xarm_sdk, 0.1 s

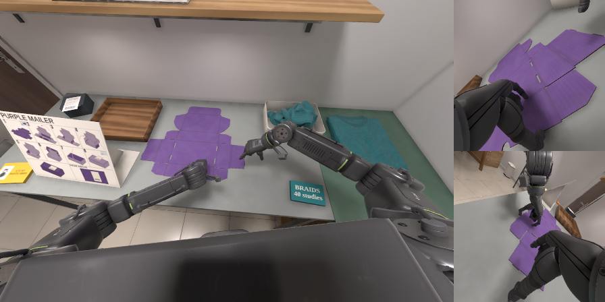R 443 -146 79, 0 0 -100, 14 99 0, 59, tips 13 -10 103, 13 86 105, 5 37 65, -9 34 59, -18 32 55. L 427 67 9, -1 0 -100, -100 4 1, 42, tips 12 -2 99, 13 -77 99, 5 -37 62, -8 -34 55, -18 -33 50. Base. Head -6 57. Camera 122 -7 662, 53 -5 -84, -10 -100 0
right.set_servo_cartesian([443.4, -145.7, 78.7, 180.0, 0.3, 171.9])
right.set_gripper_position(622)
right.move_thumb(12.5, -9.9, 103.4)
right.move_index(13.2, 86.4, 104.7)
right.move_middle(5.4, 36.9, 64.7)
right.move_ring(-8.5, 33.6, 58.6)
right.move_little(-18.2, 31.9, 55.2)
left.set_servo_cartesian([427.3, 66.5, 9.5, 179.6, 0.1, -92.1])
left.set_gripper_position(446)
left.move_thumb(12.3, -1.9, 98.7)
left.move_index(12.7, -76.6, 99.3)
left.move_middle(5.2, -36.8, 62.4)
left.move_ring(-8.1, -33.8, 55.3)
left.move_little(-17.9, -32.7, 50.1)
base.move(0.0, 0.0, 0.0)
head.move(-5.6, 57.4)

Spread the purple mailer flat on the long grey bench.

right.set_servo_cartesian([443.4, -145.9, 78.6, 180.0, 0.3, 171.9])
right.set_gripper_position(627)
right.move_thumb(12.5, -10.3, 103.7)
right.move_index(13.4, 88.7, 104.6)
right.move_middle(5.0, 36.6, 62.5)
right.move_ring(-8.0, 34.0, 56.0)
right.move_little(-17.4, 32.6, 50.9)
left.set_servo_cartesian([425.3, 65.6, 5.8, 178.8, 0.1, -92.4])
left.set_gripper_position(420)
left.move_thumb(12.6, -2.2, 98.8)
left.move_index(14.6, -71.6, 100.0)
left.move_middle(5.2, -36.8, 62.5)
left.move_ring(-8.8, -33.8, 55.4)
left.move_little(-18.1, -32.4, 49.8)
